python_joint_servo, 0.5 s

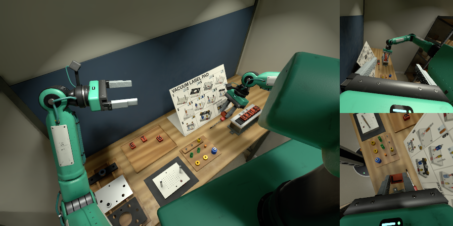R joints 92 73 -108 106 -68 61 -66, 515 -353 1028, 0 46 -89, 100 -1 -1, 35. L joints 45 20 -7 109 -71 89 -21, 518 104 1343, -13 -98 -16, -98 11 14, 110. Torso joints 759. Camera 78 161 1696, 62 -27 -73, -43 -90 -2
right.servo_j([1.600, 1.282, -1.883, 1.856, -1.188, 1.058, -1.152])
right.gripper.move(0.035)
left.servo_j([0.791, 0.352, -0.124, 1.910, -1.231, 1.548, -0.374])
left.gripper.move(0.110)
torso.move(0.759)

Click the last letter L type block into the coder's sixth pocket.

right.servo_j([1.503, 1.367, -1.855, 1.653, -1.097, 1.226, -1.650])
right.gripper.move(0.020)
left.servo_j([0.791, 0.353, -0.123, 1.908, -1.230, 1.549, -0.375])
